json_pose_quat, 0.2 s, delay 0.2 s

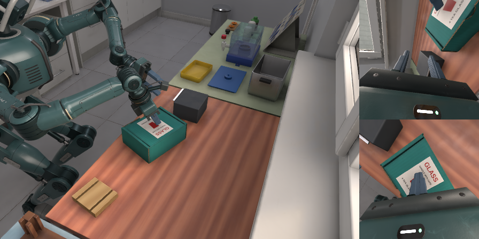R 635 -211 101, 36 21 -91, 51 -86 0, 0. L 624 -70 149, 84 -40 -36, -32 16 -93, 50. Base. Camera 744 -962 733, -3 77 -63, 100 8 5
{"right": {"position": [0.635, -0.211, 0.101], "rotation": [0.055, -0.942, -0.258, -0.209], "gripper": 0.000}, "left": {"position": [0.624, -0.070, 0.149], "rotation": [0.303, -0.437, 0.699, -0.479], "gripper": 0.050}, "base": [0.000, 0.000, 0.000]}

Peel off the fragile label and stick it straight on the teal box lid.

{"right": {"position": [0.629, -0.206, 0.088], "rotation": [0.056, -0.942, -0.258, -0.208]}, "left": {"position": [0.629, -0.064, 0.152], "rotation": [0.308, -0.443, 0.695, -0.475]}}
